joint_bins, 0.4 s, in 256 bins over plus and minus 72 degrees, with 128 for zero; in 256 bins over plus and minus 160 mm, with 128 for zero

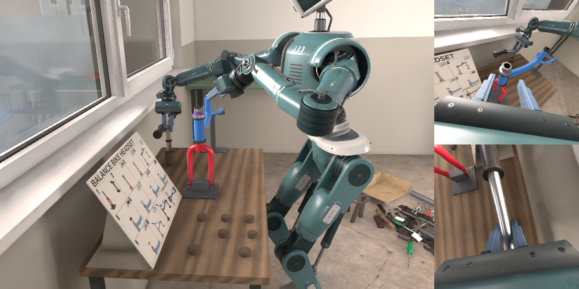R joints 75 47 -89 59 -67 67 -73, 578 -309 178, 10 45 -89, 97 -23 -1, 22. L joints 68 57 -62 138 66 -51 -153, 403 53 398, 47 -71 -53, -83 -55 0, 48. Torso joints 396. Base. Camera 562 1264 662, -12 -93 -34, -99 14 -2

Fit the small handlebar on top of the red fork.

143 134 131 142 126 140 143 0 128 128 128 128 128 128 128 111 128 128 128 128
